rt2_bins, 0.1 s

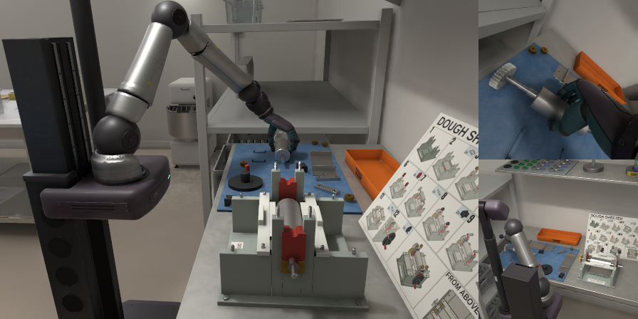R 490 377 39, 0 0 -100, 100 0 0, 45, tips 15 17 124, 21 77 125, 4 78 125, -12 77 122, -28 76 109. Base. Camera 450 -843 439, -9 94 -34, 100 8 -2

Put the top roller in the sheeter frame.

0 128 128 128 128 128 128 178 128 127 129 128 128 128 128 128 128 128 128 128 128 128 128 128 128 128
